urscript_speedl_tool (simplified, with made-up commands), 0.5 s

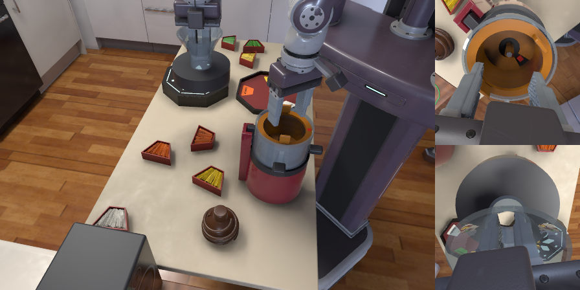R -40 374 656, 1 100 0, -100 1 9, 18. L 149 433 504, 0 100 0, 90 0 43, 58. Base. Camera 678, 0 72 69, 100 0 0

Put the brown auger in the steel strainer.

right: speedl(in_tool([0.000, 0.000, 0.000, 0.00, 0.00, 0.00]), a=5)
right: rq_move(195)
left: speedl(in_tool([-0.077, -0.167, -0.025, 0.00, 0.01, -0.43]), a=5)
left: rq_move(97)
set_base([0.000, 0.000, 0.000])
